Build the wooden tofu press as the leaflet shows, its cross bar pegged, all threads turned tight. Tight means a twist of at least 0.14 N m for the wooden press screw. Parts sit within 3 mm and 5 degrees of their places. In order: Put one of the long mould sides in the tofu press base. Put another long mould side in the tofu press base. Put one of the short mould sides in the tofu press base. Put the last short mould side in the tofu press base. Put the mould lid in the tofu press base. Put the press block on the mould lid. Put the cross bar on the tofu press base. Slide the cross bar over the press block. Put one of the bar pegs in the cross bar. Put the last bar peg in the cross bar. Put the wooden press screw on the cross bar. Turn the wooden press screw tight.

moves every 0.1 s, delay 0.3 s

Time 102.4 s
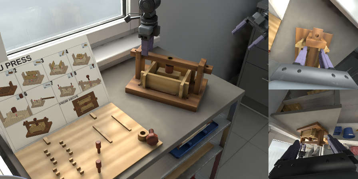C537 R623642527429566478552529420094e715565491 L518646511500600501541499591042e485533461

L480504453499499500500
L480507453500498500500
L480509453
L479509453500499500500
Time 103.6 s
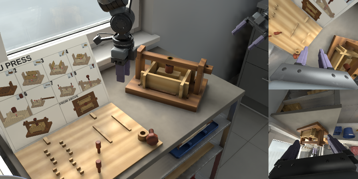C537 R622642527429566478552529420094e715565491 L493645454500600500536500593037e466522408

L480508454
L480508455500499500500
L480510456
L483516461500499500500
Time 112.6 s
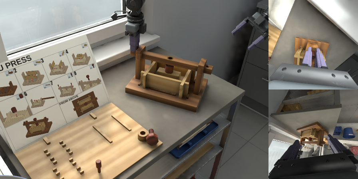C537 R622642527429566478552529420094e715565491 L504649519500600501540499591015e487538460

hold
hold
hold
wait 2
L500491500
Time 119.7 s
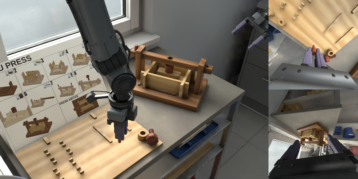C537 R622642527429566478552529420094e715565491 L496661404499600500533500595015e472522381

L536486534500501500500e497516524
L536486534
L535486534499501500500
L535487534499502500500
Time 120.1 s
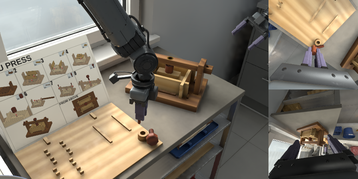C537 R622642527429566478552529420094e715565491 L514654421500600501534499594015e471528389

L535487534
L535486534
L535487534500501500500e512525555
L536487534
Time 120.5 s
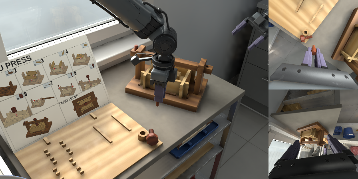C537 R622642527429566478552529420094e715565491 L529648436500600500536500593015e472539406

L535486535499501500500
L535486534499501500500e526513564
L536486534e527499572
L536486534500501500500e531486575
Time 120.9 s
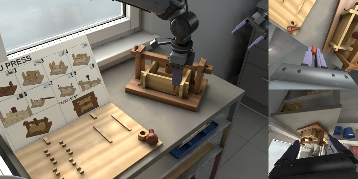C537 R622642527429566478552529420094e715565491 L543642450500600501537499593015e476547424

L535486534e535477571
L535486534499501500500e538471565
L535487534e540467557
L533491532500501500500e539474543
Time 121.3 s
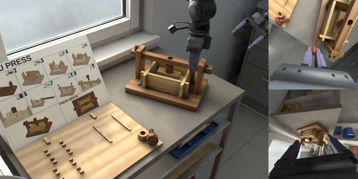C537 R622642527429566478552529420094e715565491 L561635467500600501539499592015e493545462

L526504525e530493523
L518516517e520507509
L509520508
L503518503
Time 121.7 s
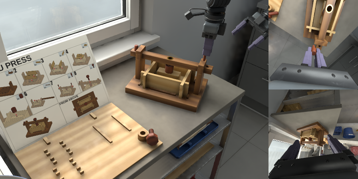C537 R622642527429566478552530420094e715565491 L576631482500600500540500592015e509535481

L500511500
hold
hold
hold
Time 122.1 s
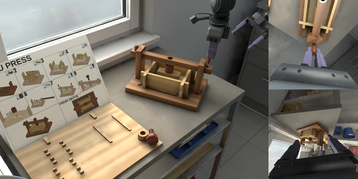C537 R622642527429566478552529420094e715565491 L579638485500600500540500592015e512539481

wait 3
L500502500
L500504499499501500500
L501505499
L501506500
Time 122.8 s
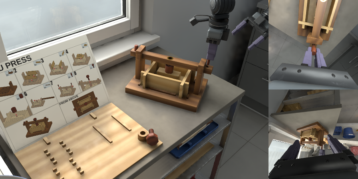C537 R622642527429566478552529420094e715565491 L579640485500600500540500592015e512540481

L500506500
L499504500
L500502500
L500501500
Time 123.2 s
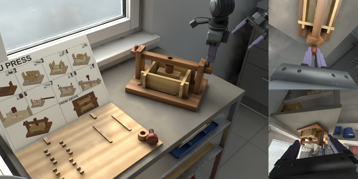C537 R622642527429566478552529420094e715565491 L579642485500600499541501591015e513541481

hold
hold
L500506500
L500512500
L500514500
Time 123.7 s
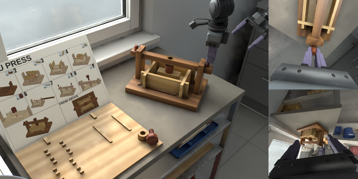C537 R622642527429566478552529420094e715565491 L579643485500600499541500591015e513541480

L500513500
L500508500
hold
hold
